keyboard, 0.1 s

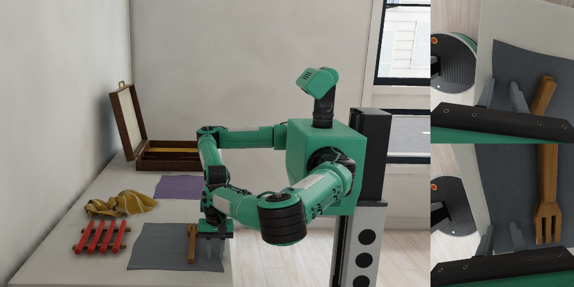R 11 666 1302, 0 100 -1, -100 0 -1, 29. L 11 669 1121, 0 100 1, -100 0 -2, 29. Base. Camera 686, 0 25 97, 100 -2 0

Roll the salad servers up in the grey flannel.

R> f1 L> f1
